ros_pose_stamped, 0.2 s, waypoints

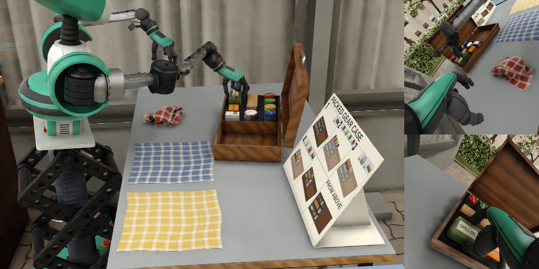R 669 67 912, 5 -1 -100, 89 -45 5, 43, tips 15 18 124, 24 75 125, 6 75 125, -10 43 56, -22 42 51. L 439 314 1000, -1 0 -100, -63 77 0, 70, tips 15 -4 124, 24 -89 126, 7 -89 125, -10 -40 66, -22 -39 59. Base. Camera -50 -1663 1702, 28 84 -46, 94 -33 -3
right_pose: {position: {x: 0.6695, y: 0.0667, z: 0.9120}, orientation: {x: 0.851, y: 0.525, z: 0.019, w: 0.018}}
right_gripper: {position: 0.0425}
right_thumb: {thumb_x: 0.0146, thumb_y: 0.0176, thumb_z: 0.1245}
right_index: {index_x: 0.0238, index_y: 0.0751, index_z: 0.1254}
right_middle: {middle_x: 0.0062, middle_y: 0.0752, middle_z: 0.1251}
right_ring: {ring_x: -0.0102, ring_y: 0.0429, ring_z: 0.0562}
right_little: {little_x: -0.0219, little_y: 0.0416, little_z: 0.0512}
left_pose: {position: {x: 0.4391, y: 0.3137, z: 0.9999}, orientation: {x: 0.337, y: -0.942, z: 0.001, w: 0.003}}
left_gripper: {position: 0.0697}
left_thumb: {thumb_x: 0.0151, thumb_y: -0.0043, thumb_z: 0.1243}
left_index: {index_x: 0.0241, index_y: -0.0893, index_z: 0.1256}
left_middle: {middle_x: 0.0068, middle_y: -0.0887, middle_z: 0.1252}
left_ring: {ring_x: -0.0101, ring_y: -0.0402, ring_z: 0.0658}
left_little: {little_x: -0.0217, little_y: -0.0393, little_z: 0.0594}
base: {forward: 0.0000, left: 0.0000, turn_left: 0.000}

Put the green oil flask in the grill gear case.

right_pose: {position: {x: 0.6694, y: 0.0669, z: 0.9038}, orientation: {x: 0.851, y: 0.525, z: 0.021, w: 0.019}}
right_gripper: {position: 0.0278}
right_thumb: {thumb_x: 0.0171, thumb_y: 0.0415, thumb_z: 0.1194}
right_index: {index_x: 0.0227, index_y: 0.0629, index_z: 0.1233}
right_middle: {middle_x: 0.0063, middle_y: 0.0639, middle_z: 0.1220}
right_ring: {ring_x: -0.0103, ring_y: 0.0432, ring_z: 0.0561}
right_little: {little_x: -0.0214, little_y: 0.0411, little_z: 0.0520}
left_pose: {position: {x: 0.4388, y: 0.3135, z: 0.9997}, orientation: {x: 0.339, y: -0.941, z: 0.001, w: 0.003}}
left_gripper: {position: 0.0701}
left_thumb: {thumb_x: 0.0151, thumb_y: -0.0039, thumb_z: 0.1243}
left_index: {index_x: 0.0241, index_y: -0.0895, index_z: 0.1256}
left_middle: {middle_x: 0.0068, middle_y: -0.0885, middle_z: 0.1253}
left_little: {little_x: -0.0215, little_y: -0.0393, little_z: 0.0594}
base: {forward: -0.0001, left: 0.0002, turn_left: 0.001}
